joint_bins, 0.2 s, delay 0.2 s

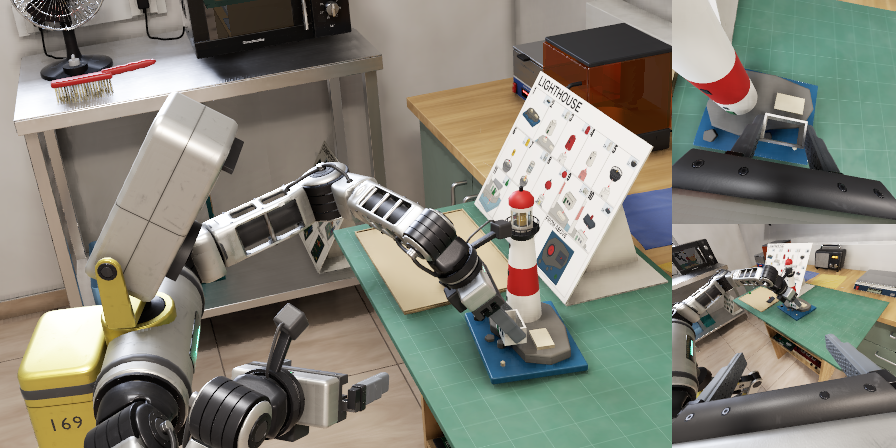R joints 29 75 33 115 -48 89 -15, 304 -285 278, 43 80 -42, 89 -46 5, 110. L joints 101 25 -89 90 -112 83 68, 578 87 71, 56 3 -83, 5 -100 0, 53. Torso joints 223. Base. Camera 334 -1180 927, 0 89 -46, 99 -5 -10

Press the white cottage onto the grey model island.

128 128 128 128 128 128 128 255 126 123 128 115 128 124 121 101 128 128 128 128
